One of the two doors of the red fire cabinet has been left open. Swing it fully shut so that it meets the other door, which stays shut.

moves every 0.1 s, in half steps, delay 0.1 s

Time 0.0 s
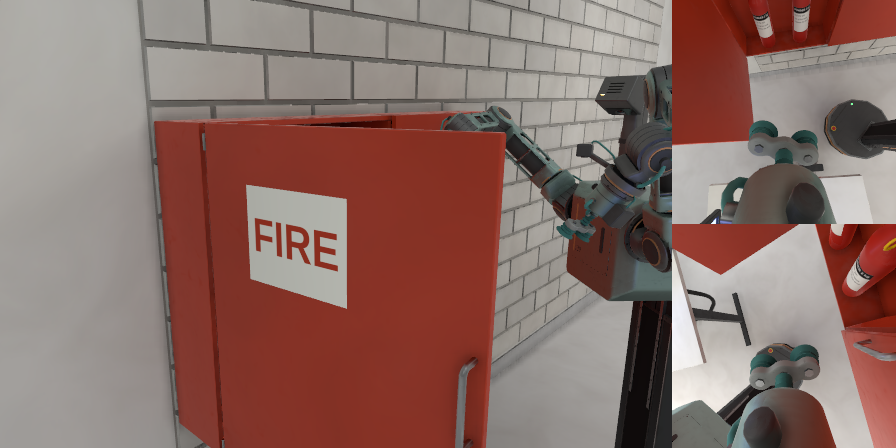C514 R571580619487592462431520570040e630523692 L607562475456582537585525547040e666500513

hold
R502500505503500504500 L494496490502496501500
R508496511504500509500 L489490475505492503500e526502466
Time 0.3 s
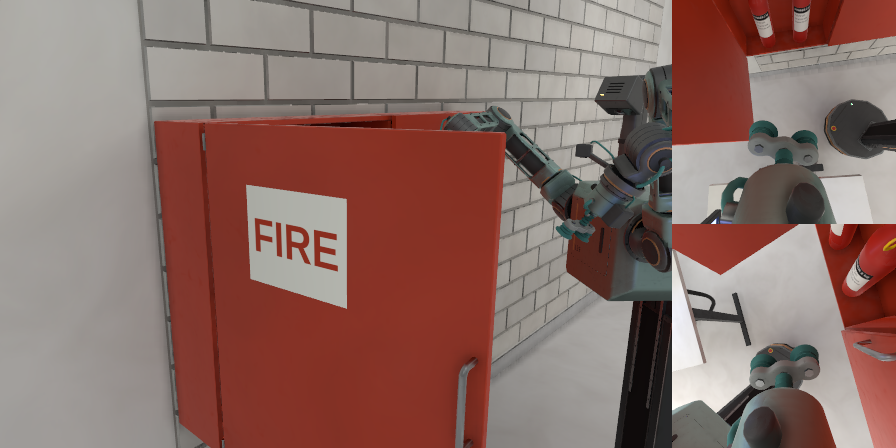C514 R571580620487592462431519570040e630523693 L607562475455582536584525548040e666500512

R514492520508500518500 L481482452509484508500e539506444
R519490527511500525500 L476476433513478510500
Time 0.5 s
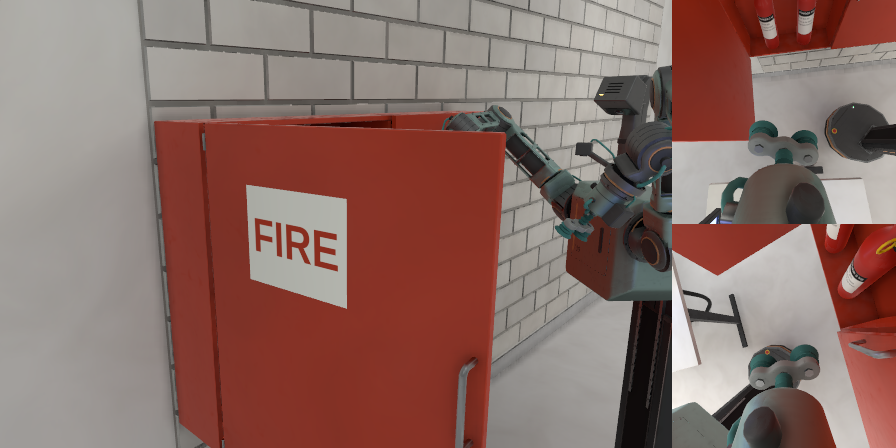C514 R572580622481592465430513571040e633522694 L605560470452580537581525553040e670501506

R521490532514500528500 L470470419515474511500
R519490536516500529500 L466468410514470512500e512534422
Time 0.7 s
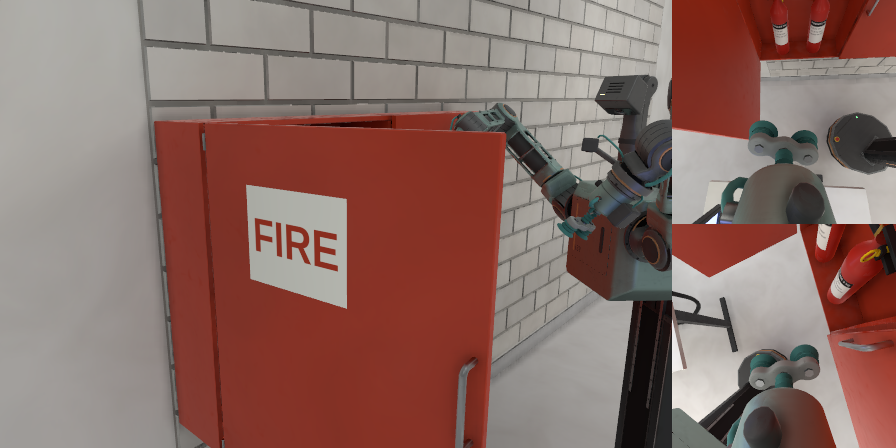C514 R575579625471591469429502571040e637520697 L602557462446576536575524562040e673503498

R520490539516500532500 L463466406515470513500e504540424
R521490540516500532500 L462466405517470514500e504546420
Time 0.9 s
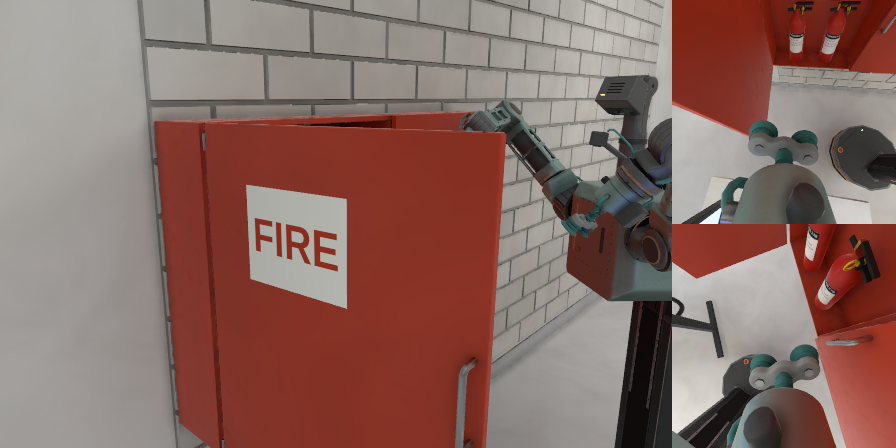C514 R577578629461588474430489571040e642519700 L598554452439571534567524571040e673508489

R522490538516502532500 L462466405517470514500e506550423
R523490536516502532500 L462470405515468513500
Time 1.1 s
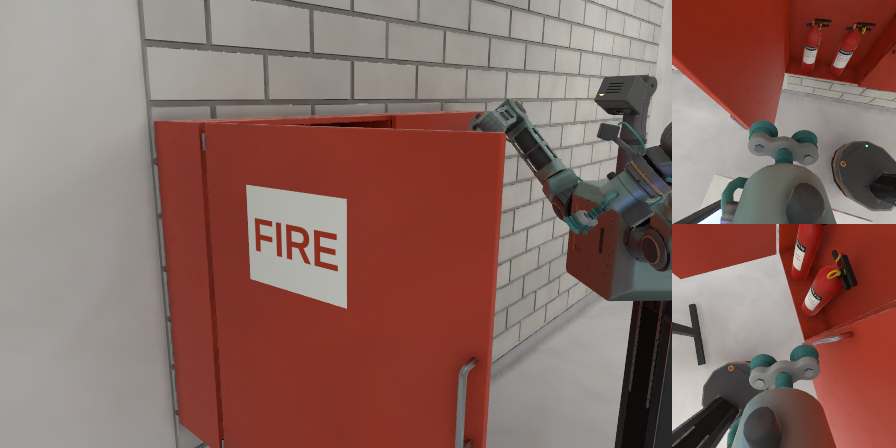C514 R579577633450584480432477570040e647517702 L594550442432566532558522579040e674513481

R522490535516500529500 L456472404515468513500
R518492533515500527500e527498517 L447474406515468513500
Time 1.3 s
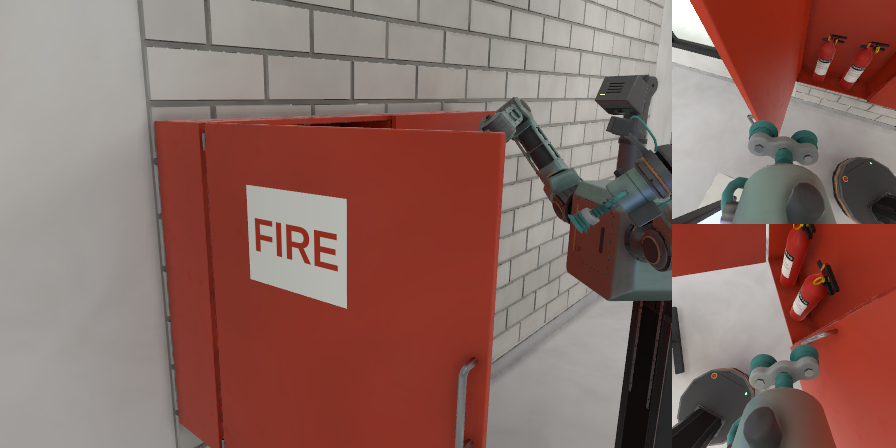C514 R582576637441579484436465568040e651516704 L590547432426561527547519586040e674520473

R513494526511500522500e513506517 L439482413517468514500
R508496518507500516500e504508514 L433490419517468514500
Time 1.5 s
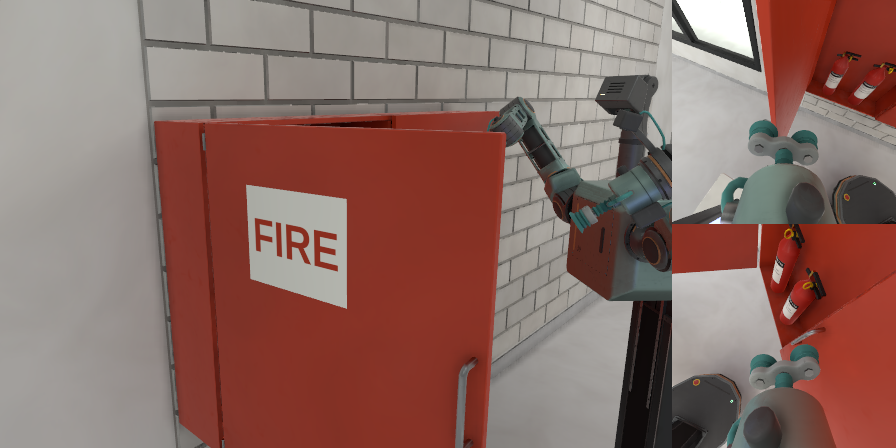C514 R583575640434574488439457567040e653517706 L584545422420556522537515592040e672527466

R505496512504500509500e501508507 L424500427515468513500
Re497502501 L415512439514470512500
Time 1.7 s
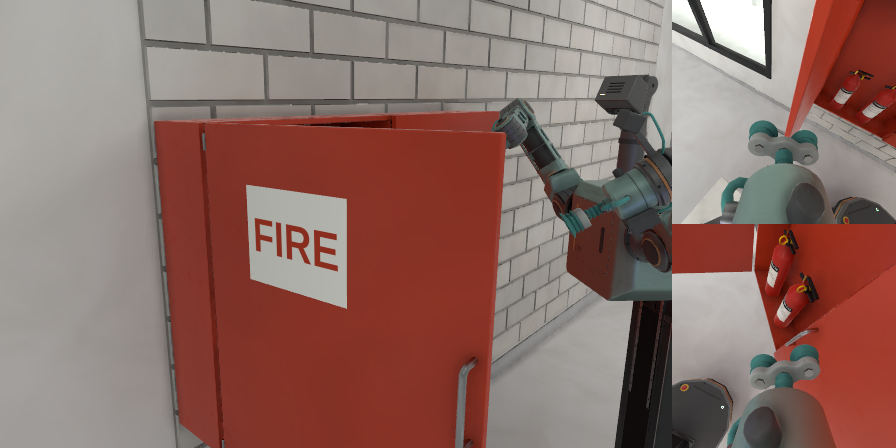C514 R584575641431572489441454566040e653518708 L576545415416551516525511596040e667535462

R500500500502500501500 L409528453514472512500e449546489
L407544470512476511500e457530499
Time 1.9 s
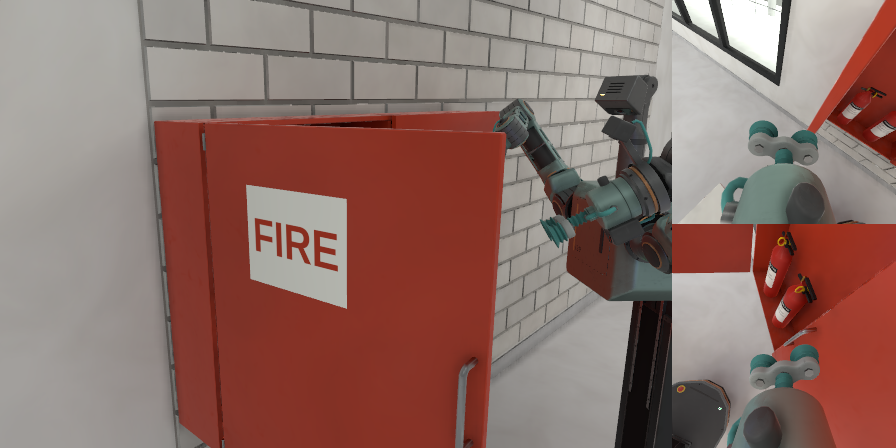C514 R584575641431571489441453566040e653518708 L567547409412547511515506599040e661540460

L411558491509482508500e462518506
L414568506506484506500
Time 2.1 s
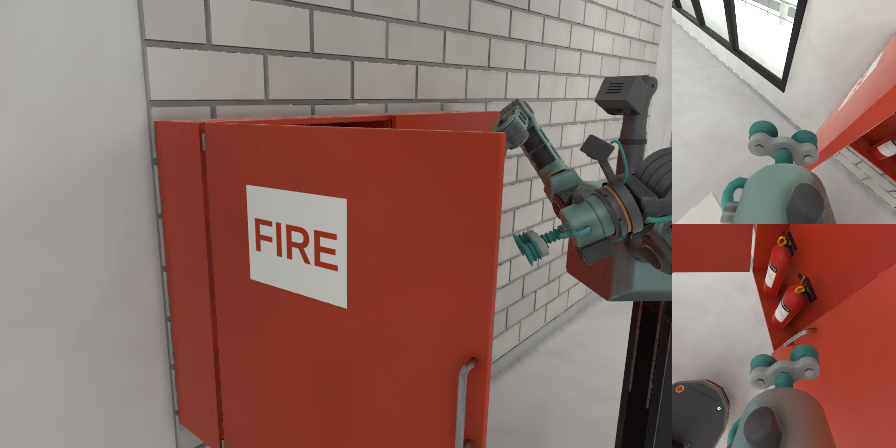C514 R584575641431571489441453566040e653518707 L558553407410544507509502600040e657543460

L420574519504488505500
L427582528503492504500
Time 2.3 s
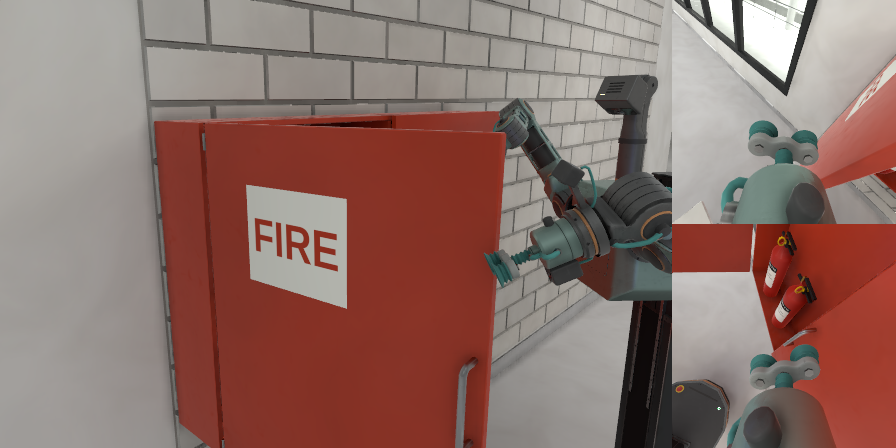C514 R584575641431571489441453566040e653518707 L549560409409542503504501600040e653545461

L437580531
L450570532500496500500
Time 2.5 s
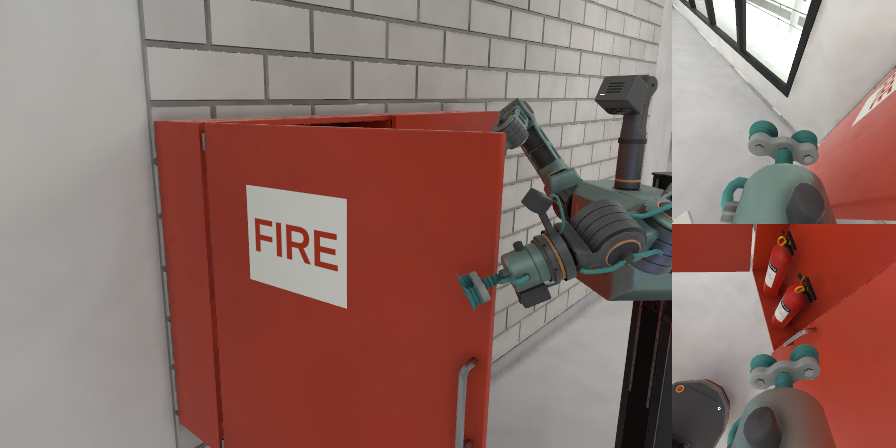C514 R584575641431572489441453566040e653518707 L543569412409541502503500600040e649547462

L464556528
L477542521
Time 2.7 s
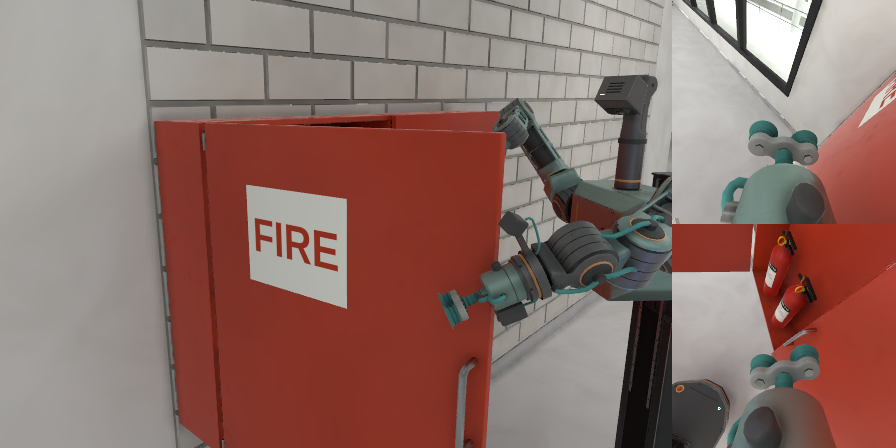C514 R584575641431572489441453566040e653518707 L538575415409542501501500600040e646548464

L486524513
L494510506
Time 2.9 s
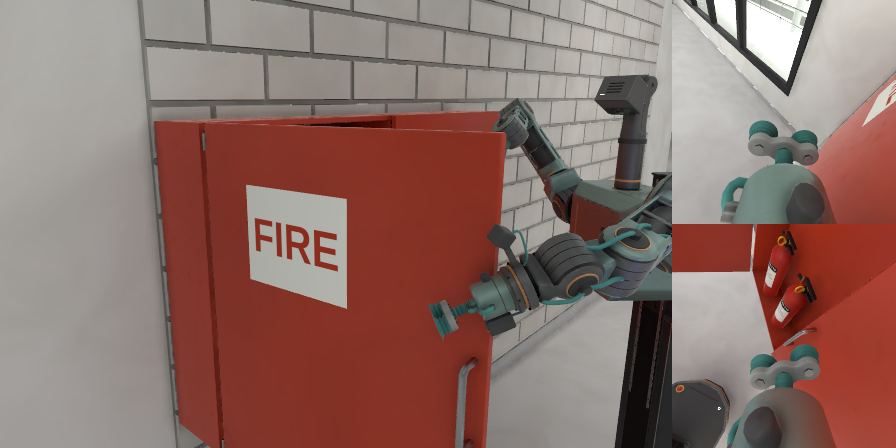C514 R584575641431572489441453566040e653518707 L537578416409542501501500600040e645549464

hold
hold
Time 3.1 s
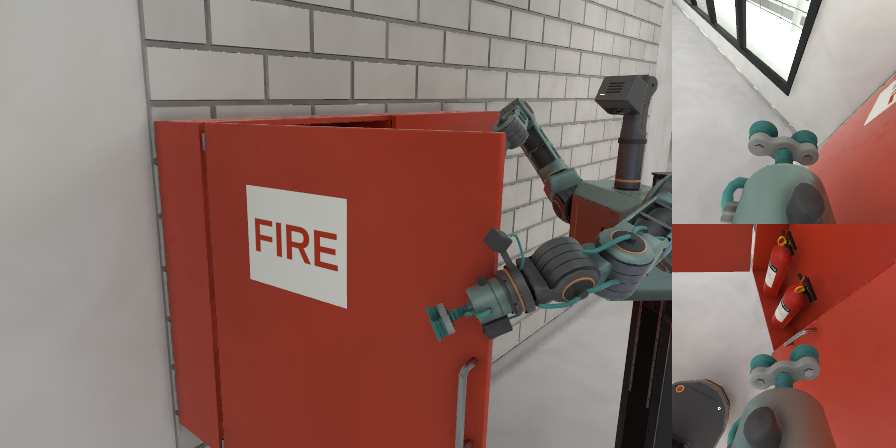C514 R584575641431572489441453566040e653518707 L536579417409542501501500600040e645549464

hold
hold
L505498507
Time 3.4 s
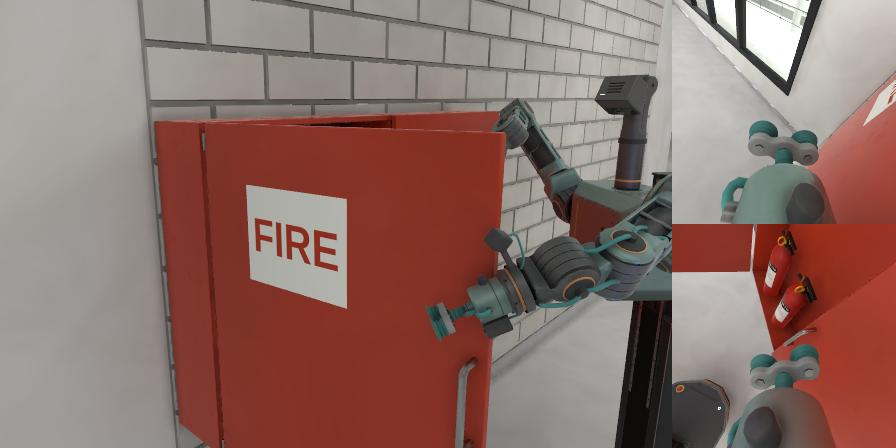C514 R584575641431572489441453566040e653518707 L536579417409542501501500600040e645549464

L513500514500498500500
L521500519501496498500
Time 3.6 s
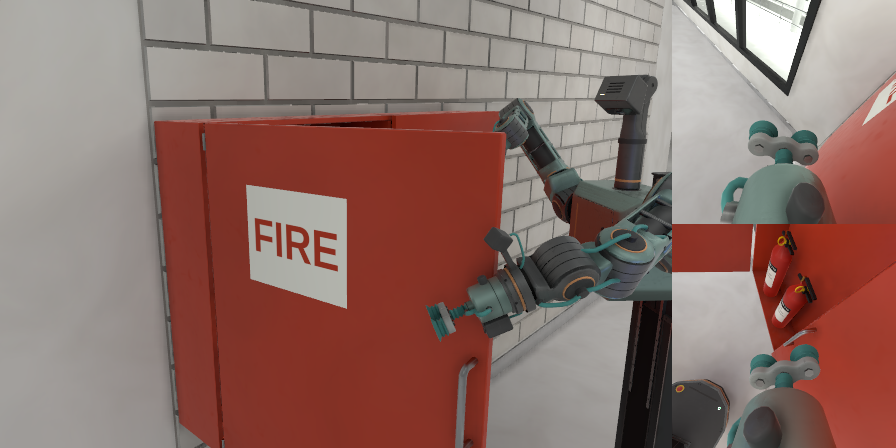C514 R584575641431572489441453566040e653518707 L537579418409542501501500600040e647546465

L526498524
L529498530499502497500
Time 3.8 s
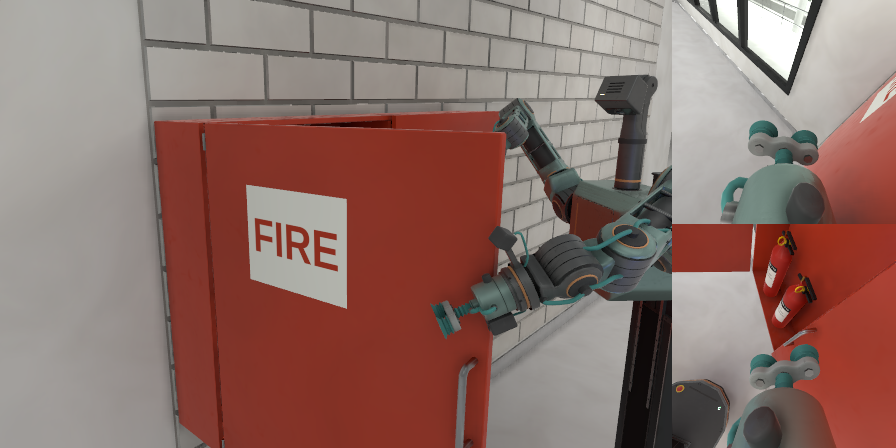C514 R584575641431572489441453566040e653518707 L540579420409542499499500600040e649541465

L533500539499508497500e527460513
L538500547499512497500e530460512
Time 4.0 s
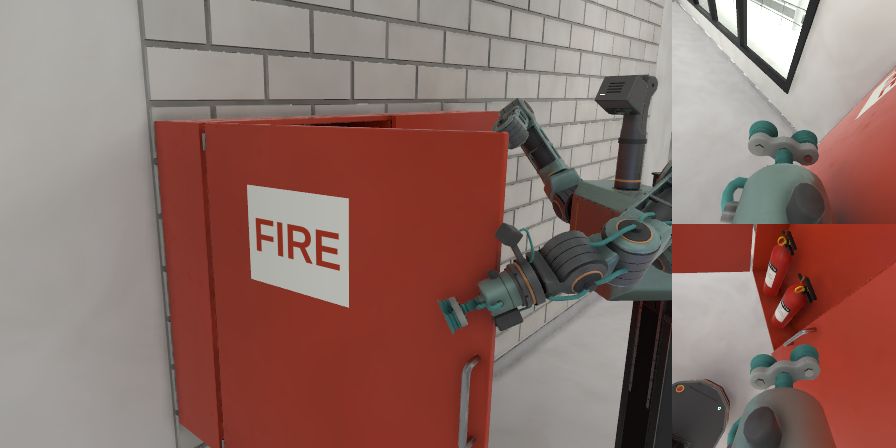C514 R584575641431572489441453566040e653518707 L544579424410543501502500600040e652537467

L543498554500514496500e534460512
L547498563500518496500e539458513
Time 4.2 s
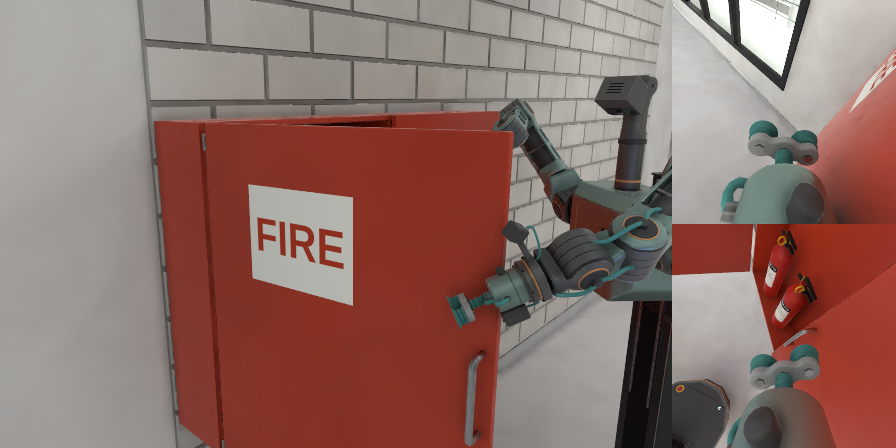C514 R584575641431572489441453566040e653518707 L548579429410544506506500600040e656532468

L552500571500520496500e540458515
L554500579499520493500
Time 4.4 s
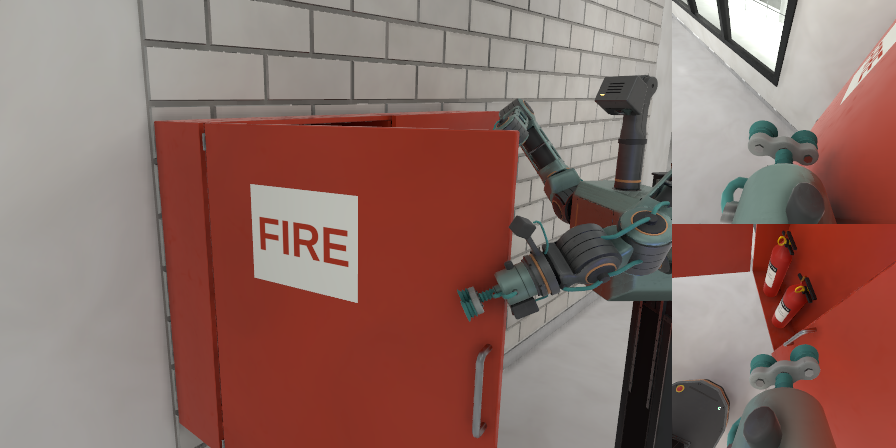C514 R584575641431572489441453566040e653518707 L554579437411545512513500599040e661528470

L554502583498522492500
L554504592498524492500e522454538
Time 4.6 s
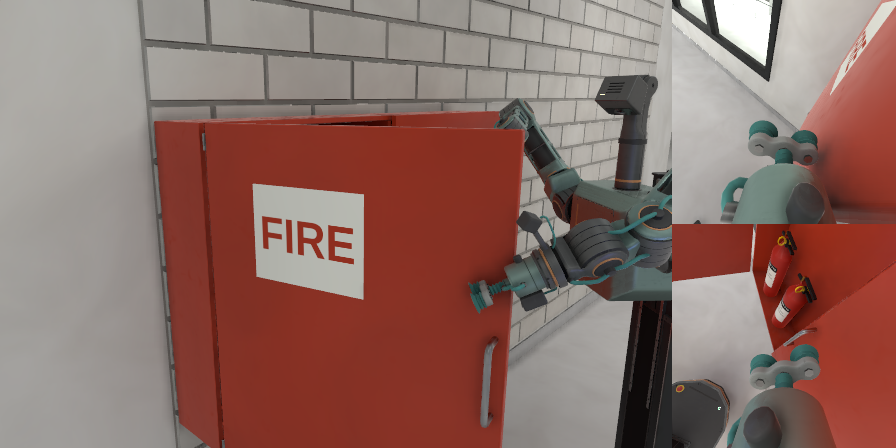C514 R584575641431572489441453566040e653518707 L559579445414547518520500598040e665523473

L553506597499524490500e499450559
L550506599497524489500e477448577
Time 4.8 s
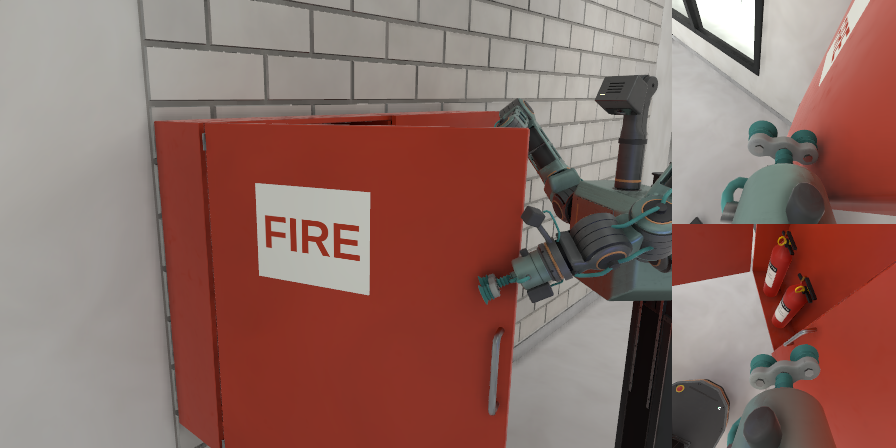C514 R584575641431572490441453566040e653518707 L565580455417550524528500596040e665517479

L543508602497524489500e463452587
L538508604497522489500e461460586
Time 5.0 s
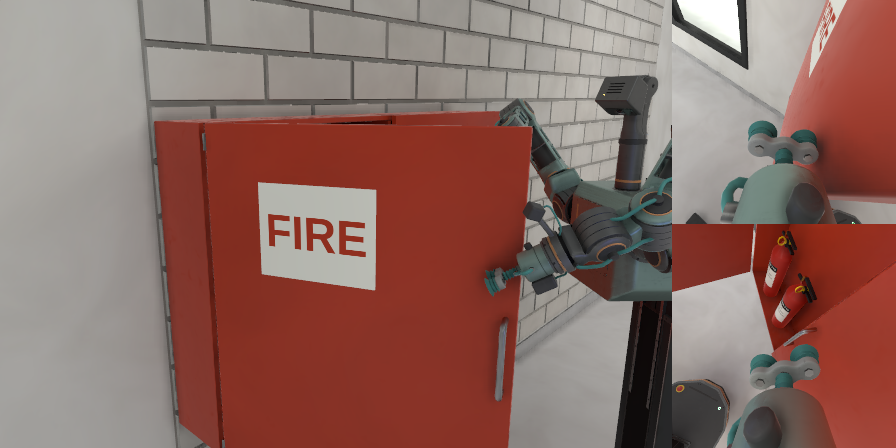C514 R584575641431572489441453566040e653518707 L570580466421553530536501593040e662512488

L534510606497522489500e461468590
L528510610497522489500e471474585
